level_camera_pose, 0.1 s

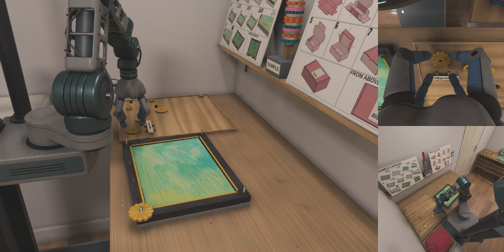R -207 461 1004, -1 100 0, 53 0 85, 66, tips 0 -43 158, 42 0 157, 0 43 158, -42 0 157. Base. Camera 520, 0 44 90, 100 -1 0
R448615501499600500553500585066t500500500i500500500m500500500r500500500 B500500500

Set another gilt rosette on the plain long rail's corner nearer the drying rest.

R448616501499600500553500585067m500501500r499500500
